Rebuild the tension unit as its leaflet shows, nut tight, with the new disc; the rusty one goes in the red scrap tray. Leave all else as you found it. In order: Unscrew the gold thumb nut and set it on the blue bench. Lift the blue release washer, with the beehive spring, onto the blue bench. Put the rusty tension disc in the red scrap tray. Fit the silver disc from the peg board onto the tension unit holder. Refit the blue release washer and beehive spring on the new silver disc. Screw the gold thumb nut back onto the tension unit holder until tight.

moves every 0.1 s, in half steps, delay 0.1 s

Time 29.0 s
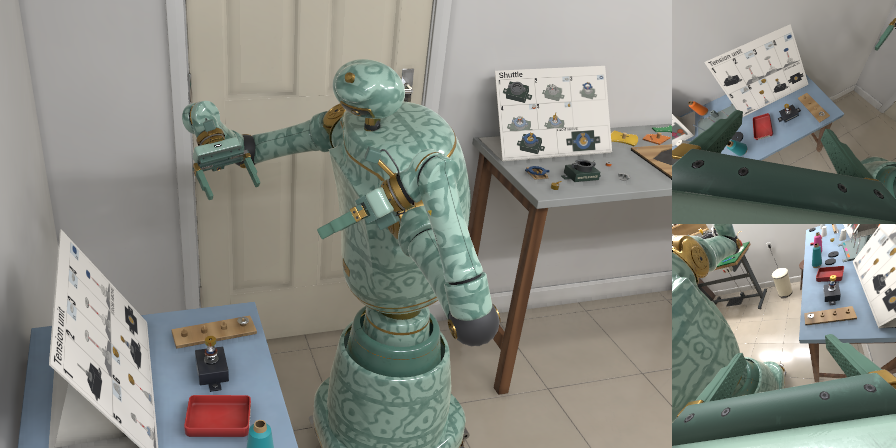C530 R452712652545555429413507450110e449728743 L507679555419558503529536588110e576712534

hold
R501496502 L503496501
R503486501e502474511 L503486501e500488500
R503472501e504452517 L504472502e504474502
R504460502e508440516 L505462504e508464502
R504454502498500501500e509436513 L504454502e508456502
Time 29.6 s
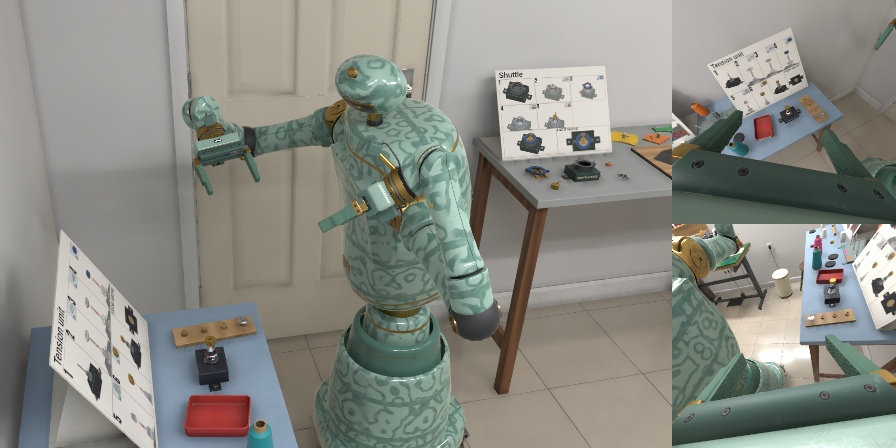C530 R452708652545555429413507450110e449722744 L508675556419558503529536588110e576709534

R500444500e507428510 L502444499498500501500e507446500
R500450500e507438507 L502450499e508452502
R501456502e509446503 L501456502e509456503
R501458502e511446505 L501458502e509458503
R501458502501500502500e509446503 L501458502e509458503
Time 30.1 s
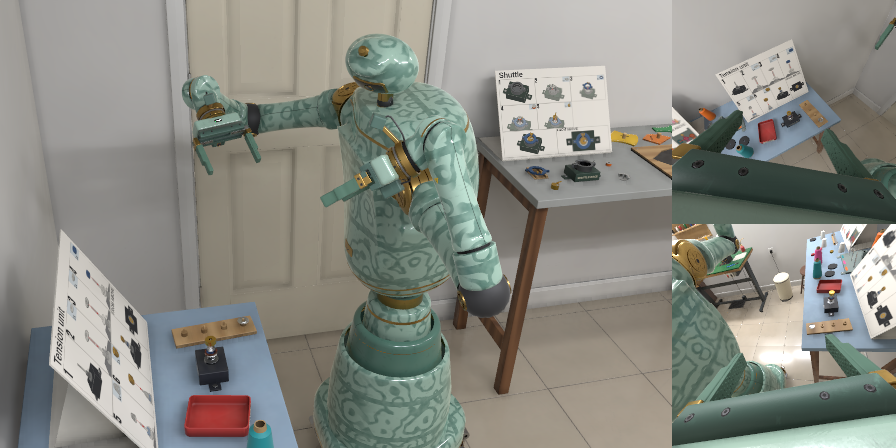C530 R452695653544555429413506450110e451706747 L508662556418558503529537588110e578695534

R500458500e509446503 L500458500e509456503
R500458500e509446503 L500458500e509456503
R500458500e509448503 L502458499e508456502
R500458500e508450502 L500456500e508456502
R500458500e508450502 L500458500e507456503
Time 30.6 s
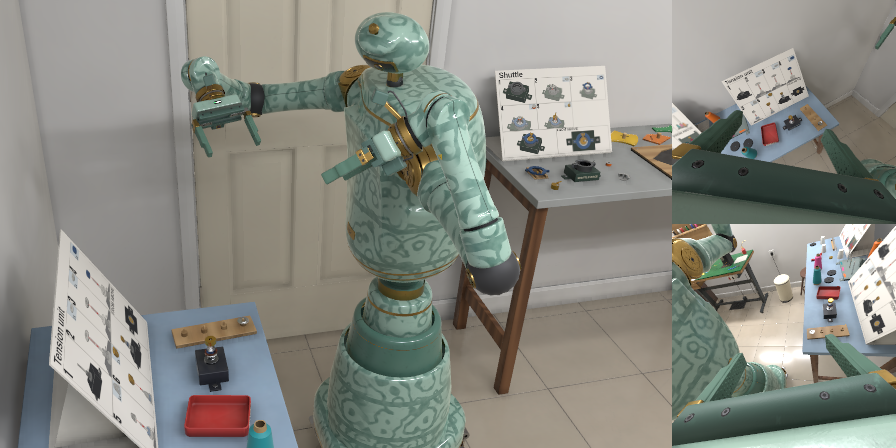C530 R452683653544555429413505450110e454691748 L508650555418558503529537588110e581683534

R500460500e509450503 L501460502e507458503
R500462500e509452503 L501460502e507460503
R500460500e509450503 L500460500e507458503
R500458500e508448502 L499458498e506456501
R500462500e508450504 L500462500502500499500e506458501
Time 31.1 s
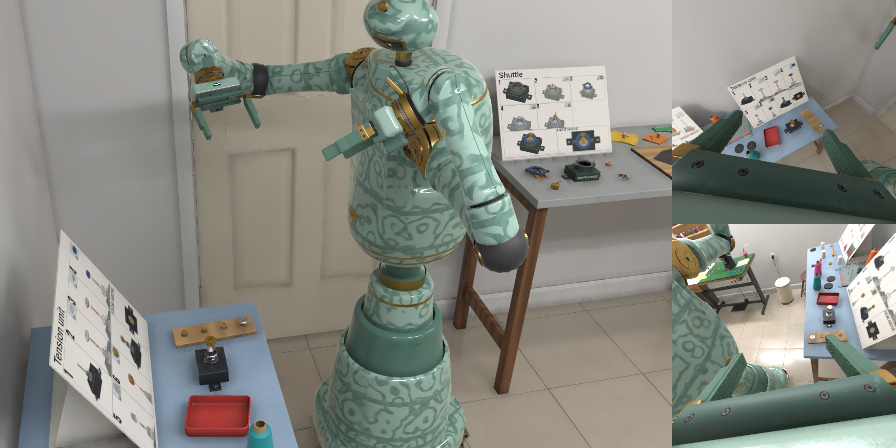C530 R452672652544555429413506450110e456677748 L508639555419558503530537588110e583671535

R500470500e508456504 L498468501e504466502
R498484501501500497500e508470504 L498482501e502482503
Re503486501
L500500500
hold
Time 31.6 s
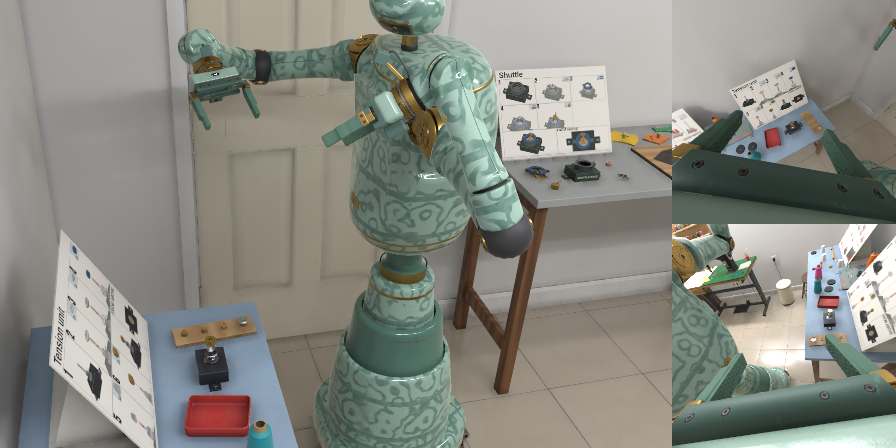C530 R452668652545555429414507450110e458668749 L508634555419558504530536588110e583664536

hold
hold
B500501501
B502507504
B506518509
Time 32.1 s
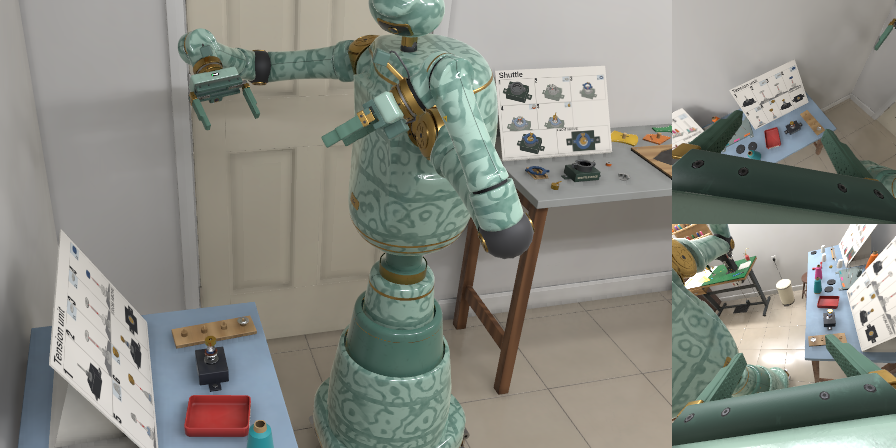C530 R452667652545555429414507450110e458668748 L508634555419558503529536589110e583664535

B510529515
B513539520
B515549525
B517555528
B518559530
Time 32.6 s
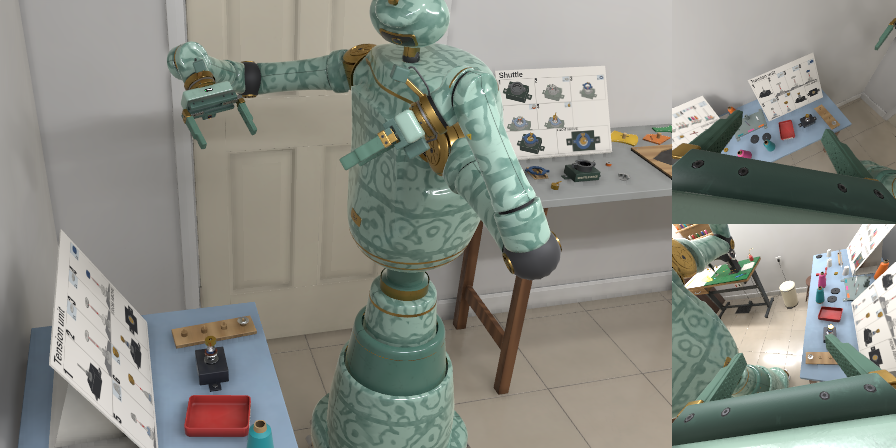C530 R453667624550555433417507444110e453668724 L516634531419558497523536590110e591664519

B518561531
B519562531
B518560530
B517555528
B515548525
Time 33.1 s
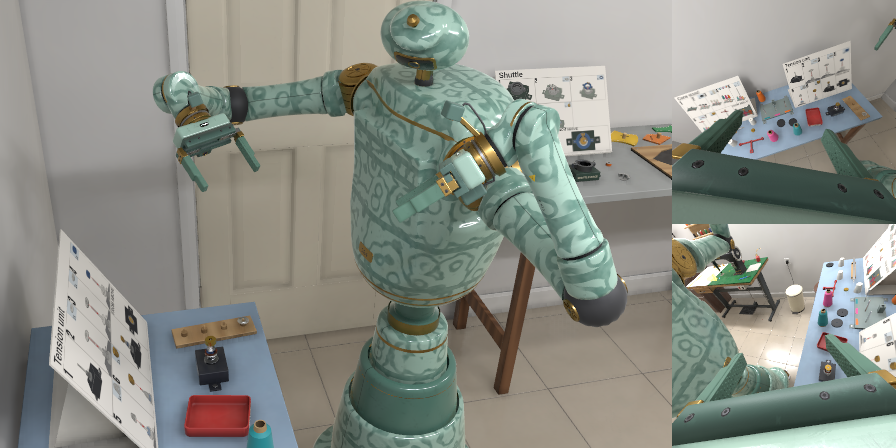C530 R460667578557555439424507435110e448668678 L533634493420558489513536592110e609664490

B512539520
B509529515
B506519510
hold
hold
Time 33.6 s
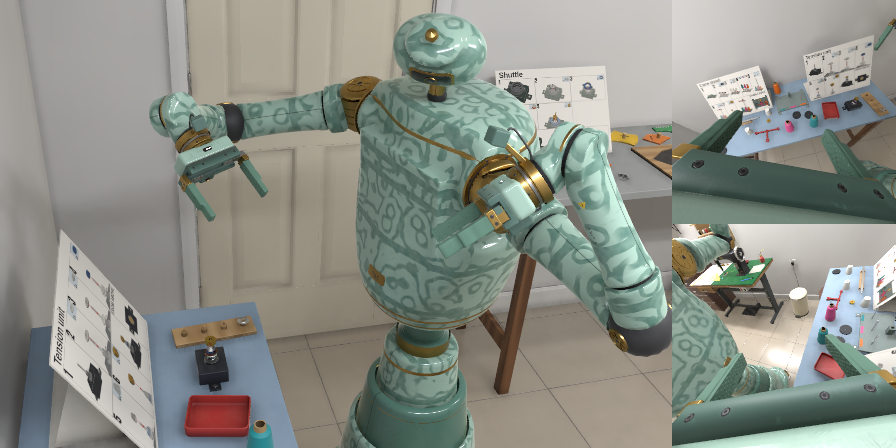C530 R466667554561555443428507431110e448668650 L543634474420558484507536593110e621664474

hold
hold
hold
E497500
E480501
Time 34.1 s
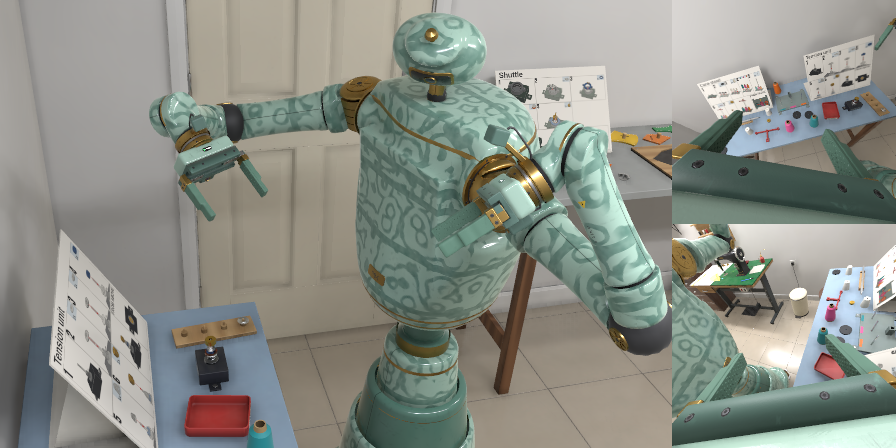C530 R465667555561555442428507431110e448668650 L543634474420558484507536593110e622664474

E451502
E416503
E387504
E371505
E370505
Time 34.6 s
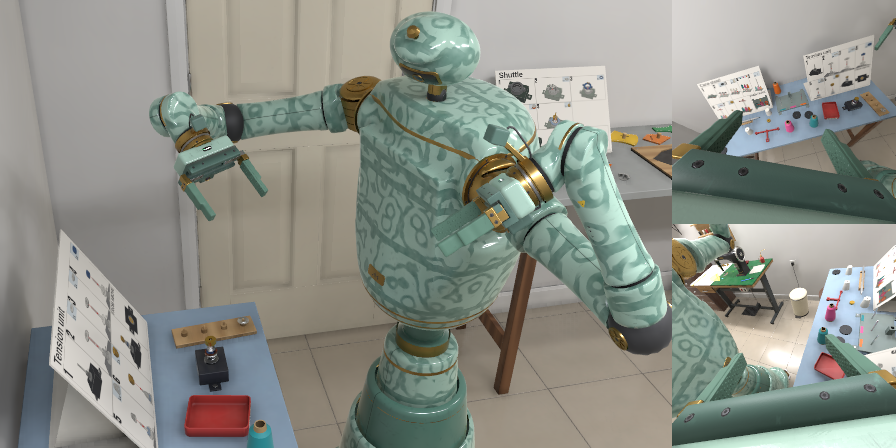C530 R465667555561555442428507431110e448668650 L543634475420558484507536593110e622664474

E386504
E417503
hold
hold
hold
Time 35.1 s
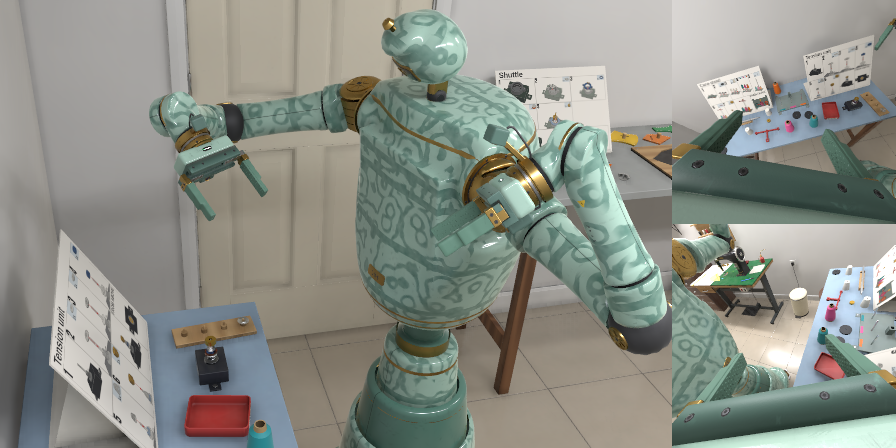C530 R465667555561555442428507431110e448668650 L543634475420558484507536593110e622664474

hold
hold
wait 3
R503498499499502497500
R505494493498504493500
R507488488498506489500e501502498
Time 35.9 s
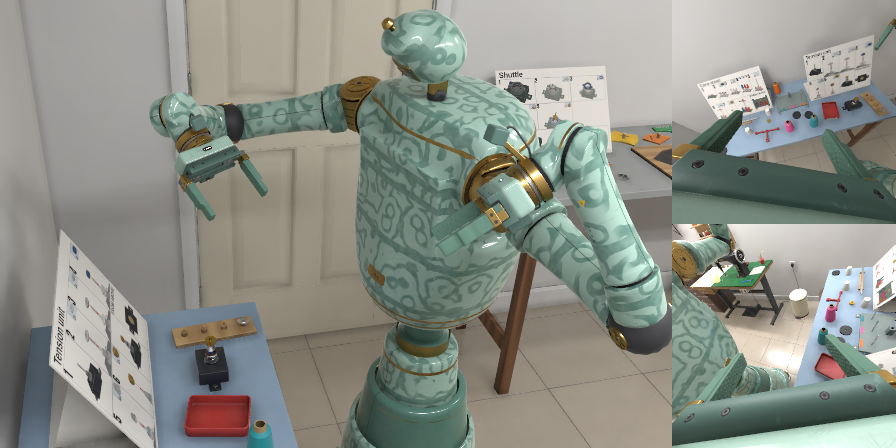C530 R466667555561554442428507431110e448668650 L543634475420558484507536593110e622664474

R511484483497508484500
R515478478496512477500e500504500
R518472475496516471500e501506503
R517464470496518464500e503510499
R516456468495520456500e503514497
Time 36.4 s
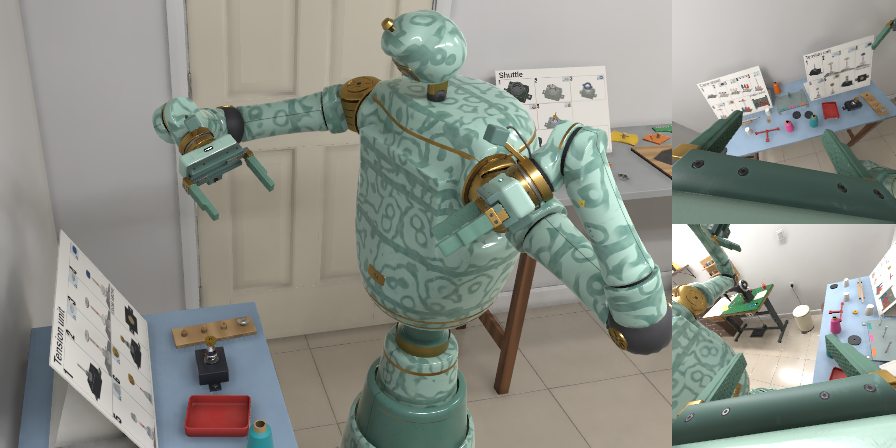C530 R469661549564539434424521439110e448669650 L543634475420558484507536593110e622664474

R513452464496522447500e504516500
R509446465498522437500e505518498
R501440464499522429500e505520498
R491438467501524422500e507522498
R480438467505524412500e507522498
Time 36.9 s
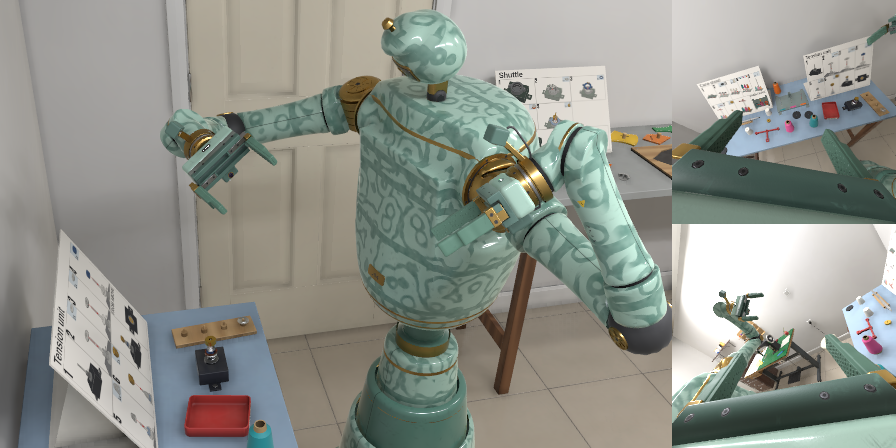C530 R471647539561503421436561453110e449673649 L543634475420558484507536593110e622664474

R466442470505522406500e507522498
R453452472507520396500e508526496
R440464473509518390500e510526497
R428484475511516385500
R422504482512516383500
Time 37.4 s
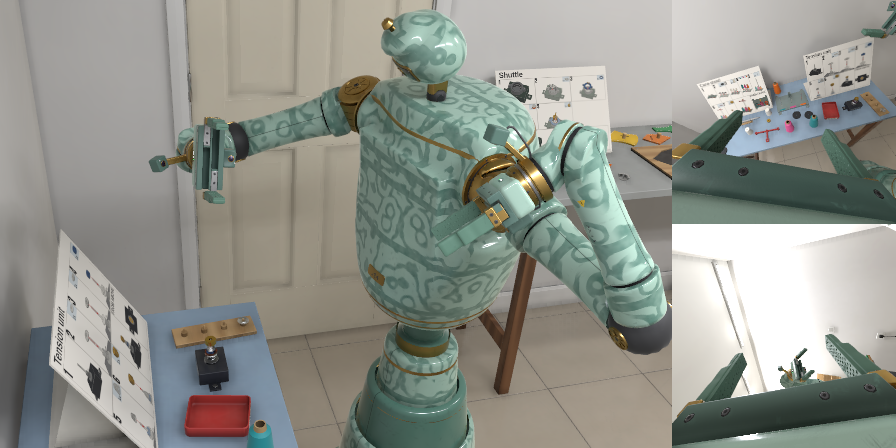C530 R459634532528466410506594466110e451678648 L543634475420558484507536593110e622664474

R414528483512516376500
R416552486512516376500
R424578491513518379500e512528496
R435600497513520379500e511524498
R452616503513522385500e511522498
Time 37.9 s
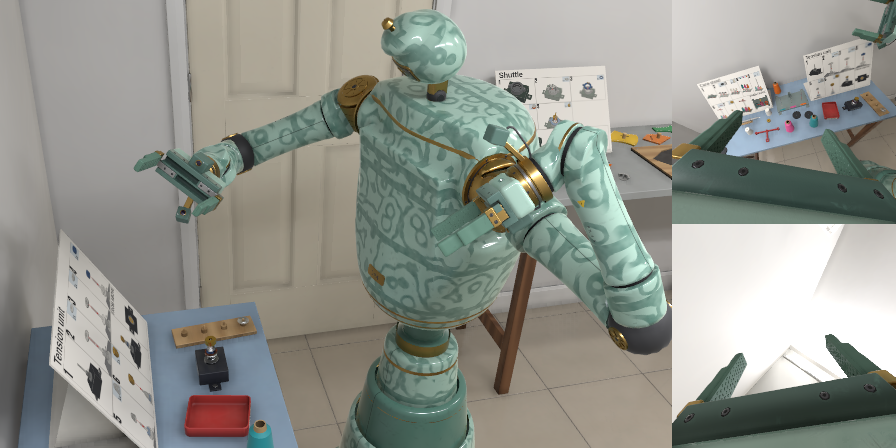C530 R438647528476475406586539468110e454685647 L543634475420558484507536593110e622664474

R466630511515526390500e511522498
R484636520519528396500e511522498
R500638528519530403500e511520498
R517632534520530411500e510518497
R529624543523532421500e510516497
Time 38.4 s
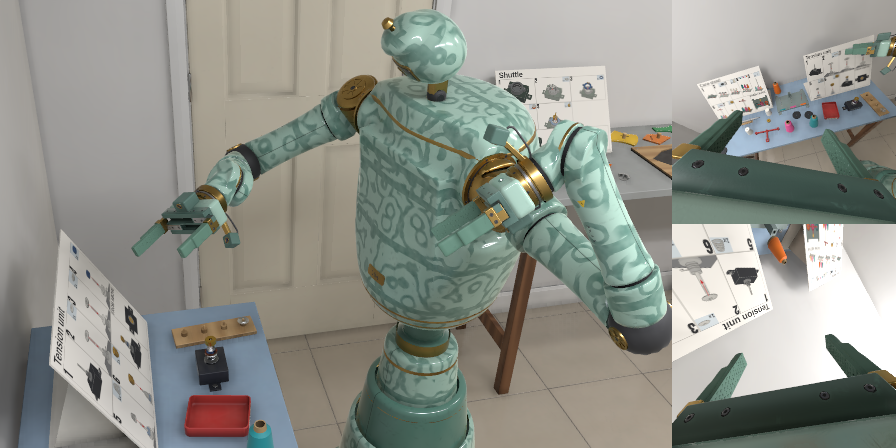C530 R432683532452526416574460446110e457691647 L543634475420558484507536593110e622664474

R536612547526530431500e510514495
R541602551527530440500e510514495
R544588553526528448500e508514496
R543574550524526458500e508512496
R540560547523524466500
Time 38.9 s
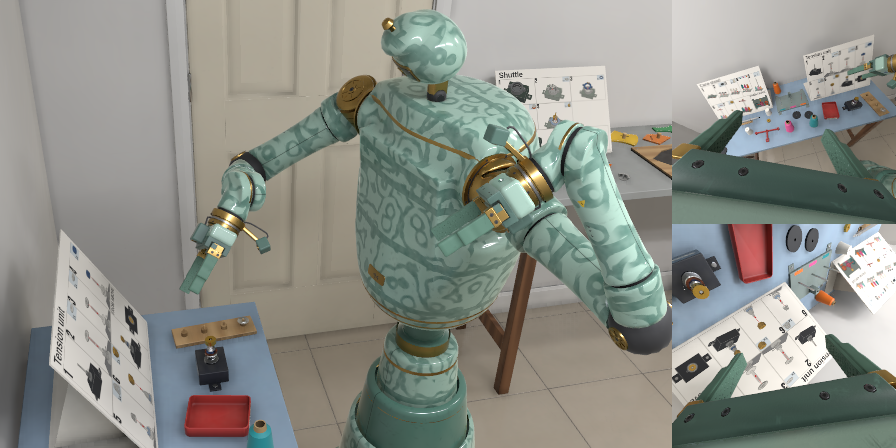C530 R443710545459568439526445421110e460696647 L543634475420558484507536593110e622664474

R537550544521520472500
R532540540519516477500
R525530535517514483500
R520522527514512486500
R515514518510508491500e506506496
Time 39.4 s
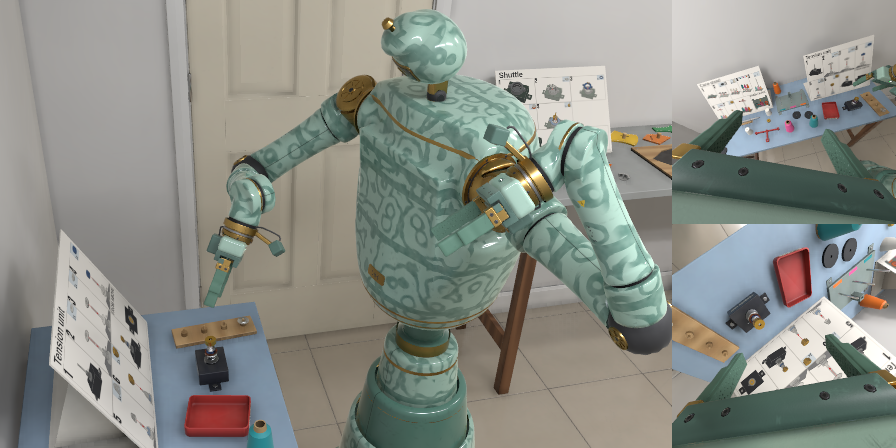C530 R451722556468585459500456410110e462698647 L543634475420558484507536593110e622664474

R510508512507504494500e506506496
R504504508503502497500
hold
hold
hold
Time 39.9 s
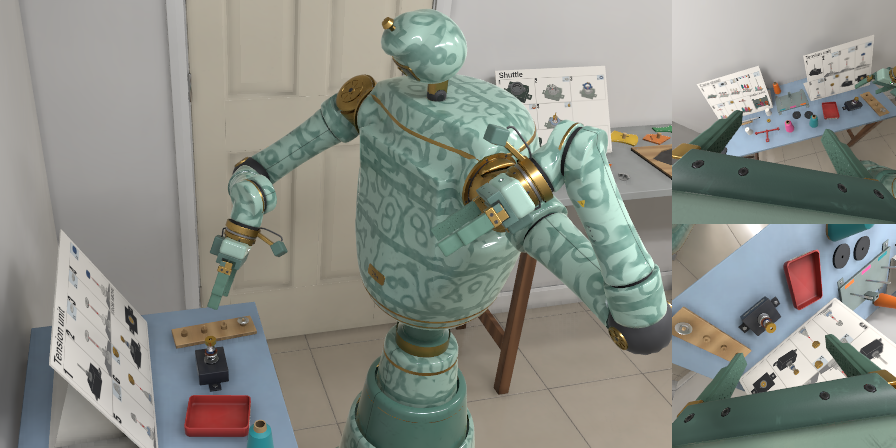C530 R453724558470588463496460408110e462699646 L543634475420558484507536593110e622664474

hold
R499508497506504496489
R497518497510508489470
R496528494517512483500
R494534493521516478481
R492536493522516476500
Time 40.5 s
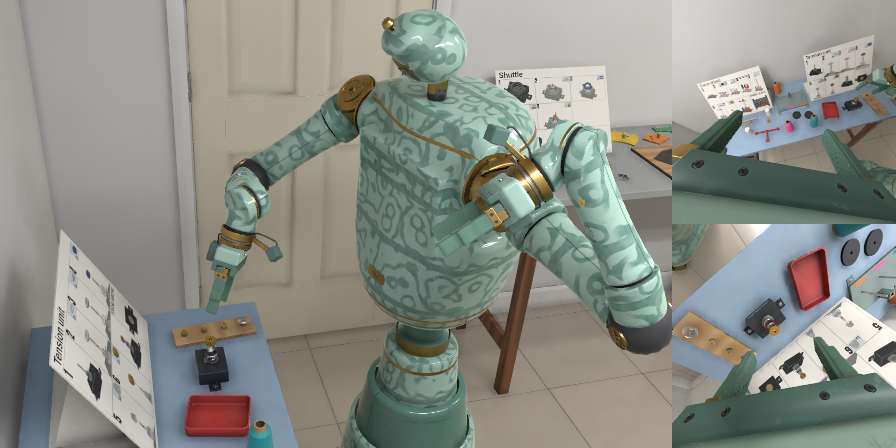C530 R452727558475592471488468406080e462698642 L543634475420558484507536593110e622664474

R493536495522516476481
R493534495524516477500
R494532493521516478490
R496524494518514481500
R497518497513510488500
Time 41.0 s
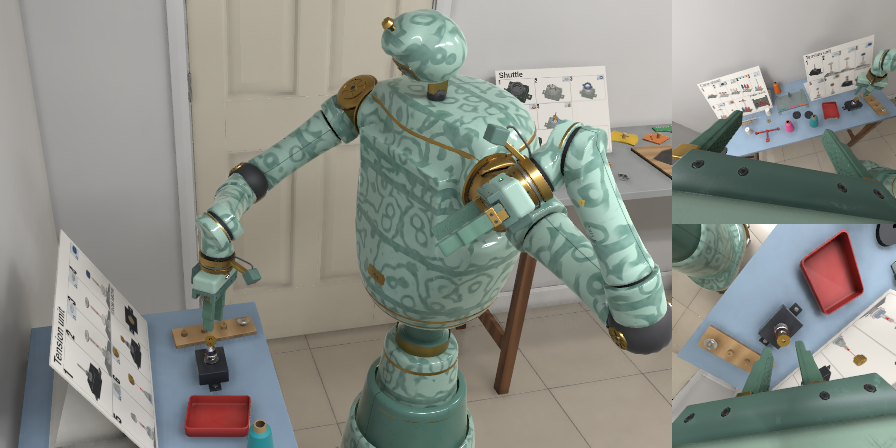C530 R450737556494600494469492405032e462695629 L543634475420558484507536593110e622664474

R499508497507506494500
R500502500
hold
hold
R499516504
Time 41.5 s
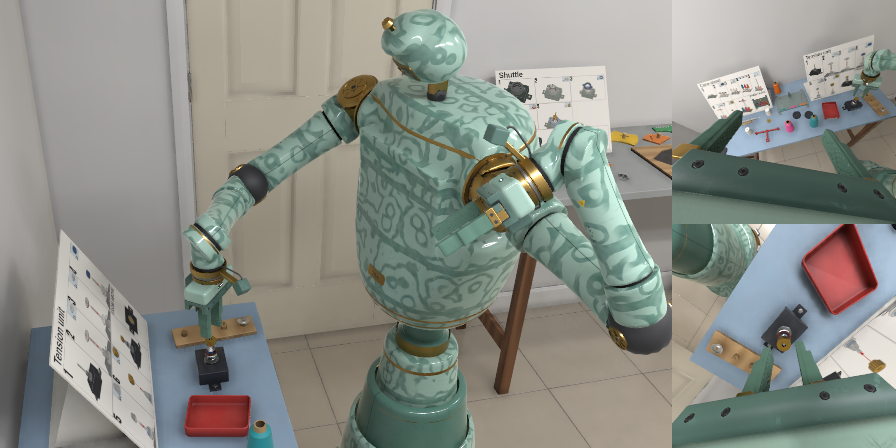C530 R450740555500600500464500407032e462693625 L543634475420558484507536593110e622664474

R496534505
R497538503
R499532502
R500518500
R500506500
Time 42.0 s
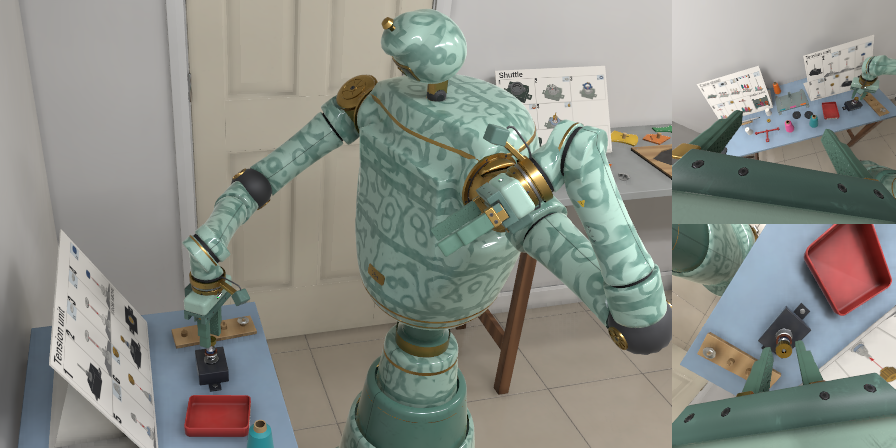C530 R449747556500600500464500407032e464696626 L543634475420558484507536593110e622664474

hold
hold
R502500501500500500485
hold
hold
R500498500500500500493
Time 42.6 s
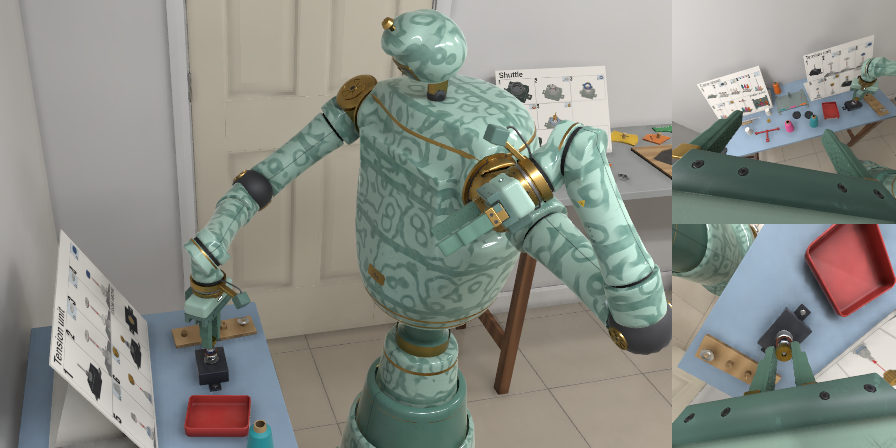C530 R449748556500600500464500407021e464697626 L543634475420558484507536593110e622664474

R500498500500492500500
R500498500500454500500
R500498500500412500500
R500498500500392500500
R500498500500392500500e504506500
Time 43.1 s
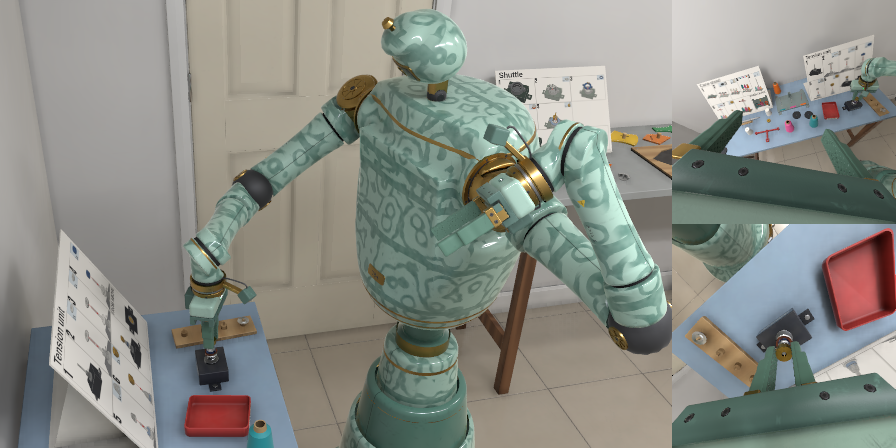C530 R449748556500600500497500400021e464697626 L543634475420558484507536593110e622664474

R500498500500392500500
R500498500500388500500
R500498500501388498500
R500498500501392498500
R500498500500390500500
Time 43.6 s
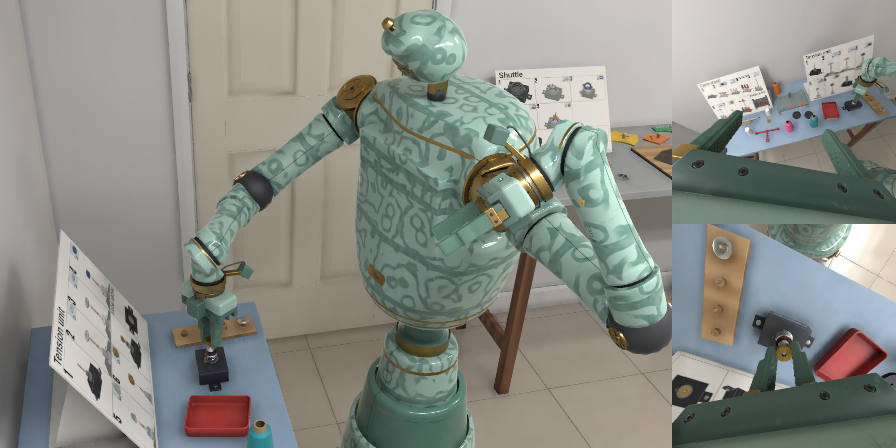C530 R449748556500600500583500445021e465697626 L543634475420558484507536593110e622664474

R501498498498390499500
R503498499498388499500
R503498499500388500500
R503498499500390500500
R503498499500392500500e504506500
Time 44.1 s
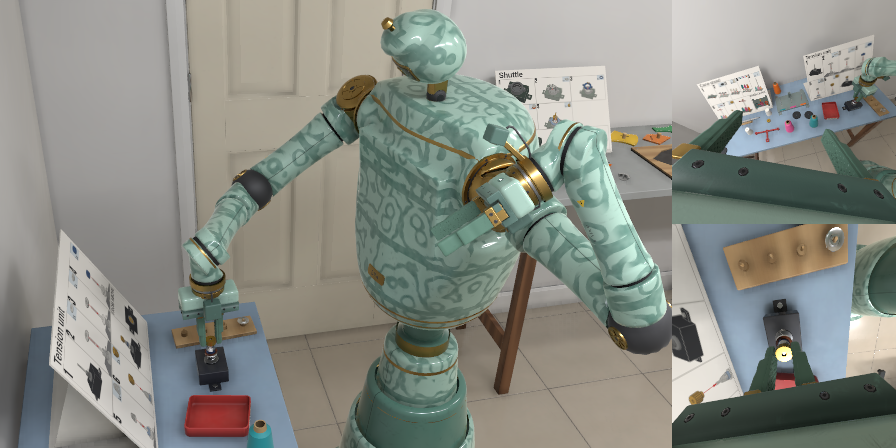C530 R449748556500600500590500544021e464697626 L543634475420558484507536593110e622664474

R503498499498390499500
R503498499499390497500
R503498499500388500500
R503498499500388500500
R504498501500388500500
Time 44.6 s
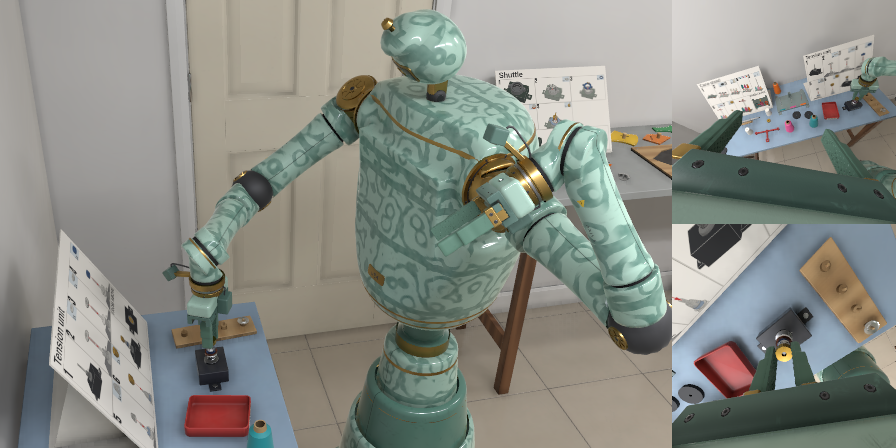C530 R449748556500600500510500600021e464697626 L543634475420558484507536593110e622664474

R504498501500390500500
R504498501501390498500
R504498501501390498500
R504498501500390500500e504504500
R502498501500392500500
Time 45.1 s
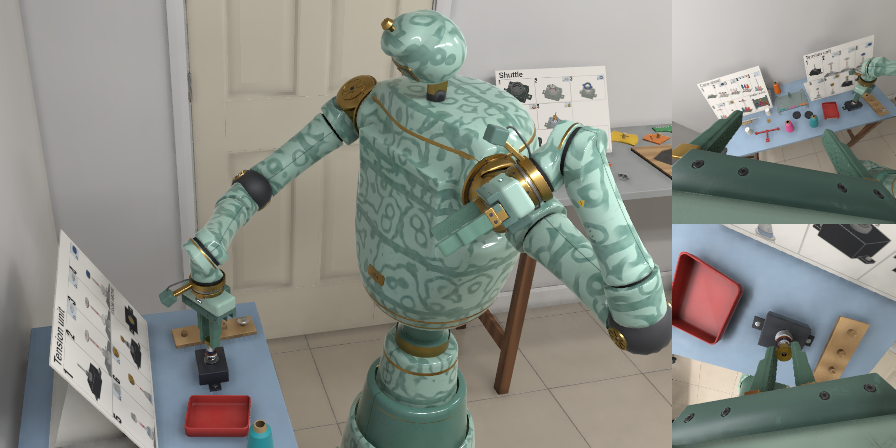C530 R449748556500600500419500559021e464697626 L543634475420558484507536593110e622664474

R502498501501390498500
R502498501501396498500
R501498503501436498500
R501498503500476500500
hold
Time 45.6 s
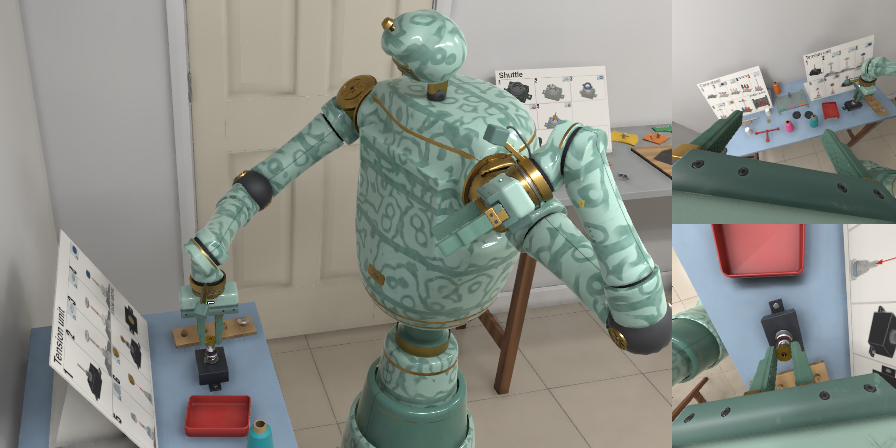C530 R449748555500600500403500475021e465697626 L543634475420558484507536593110e622664474

hold
R501498503500502500510
R502498501500502500507
R502500501500508500500
R500500500500546500500
